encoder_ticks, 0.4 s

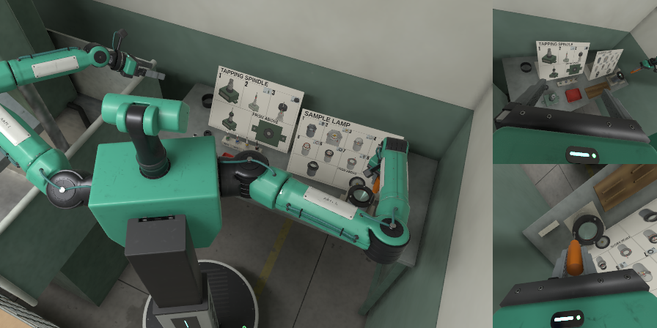R joints 87 129 -98 108 -93 78 -147, 168 -730 1087, 1 -3 -100, 80 59 -1, 25. L joints 126 44 -117 113 134 -28 172, 562 42 1345, 23 -78 -58, -85 -45 27, 110. Torso joints 796. Base. Camera -562 -188 2283, 59 -5 -81, -9 -100 -1
3042,3521,930,3278,990,2938,371,25,3478,2554,716,3338,3578,1731,4010,110,796,0,0,2048

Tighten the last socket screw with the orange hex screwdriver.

3020,3514,939,3277,995,2936,682,0,3484,2554,722,3334,3584,1721,4013,110,788,0,0,2048
